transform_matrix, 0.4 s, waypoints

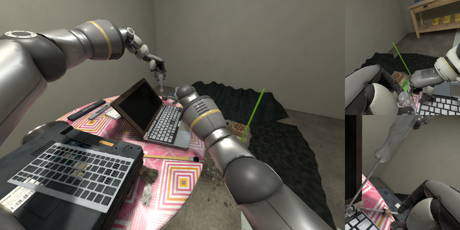R 916 237 67, 32 28 -90, 85 34 41, 7, tips 13 25 105, 13 53 106, 6 37 62, -8 34 55, -18 33 50. L 877 300 192, -19 -30 -93, -77 64 -5, 7, tips 12 -25 104, 13 -51 105, 5 -38 52, -9 -36 47, -18 -35 43. Camera 412 35 387, 72 32 -61, 40 -91 0
right matrix: -0.417 0.849 0.325 0.916 0.900 0.336 0.278 0.237 0.127 0.408 -0.904 0.067; gripper: 0.007; thumb: 0.013 0.025 0.105; index: 0.013 0.053 0.106; middle: 0.006 0.037 0.062; ring: -0.008 0.034 0.055; little: -0.018 0.033 0.050
left matrix: -0.613 -0.766 -0.193 0.877 -0.706 0.641 -0.302 0.300 0.355 -0.048 -0.933 0.192; gripper: 0.007; thumb: 0.012 -0.025 0.104; index: 0.013 -0.051 0.105; middle: 0.005 -0.038 0.052; ring: -0.009 -0.036 0.047; little: -0.018 -0.035 0.043

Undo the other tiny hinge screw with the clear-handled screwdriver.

right thumb: 0.013 0.026 0.104
left matrix: -0.612 -0.767 -0.193 0.877 -0.706 0.640 -0.302 0.300 0.355 -0.049 -0.933 0.190; gripper: 0.000; thumb: 0.016 -0.042 0.098; index: 0.016 -0.034 0.099; ring: -0.009 -0.035 0.047; little: -0.018 -0.034 0.044
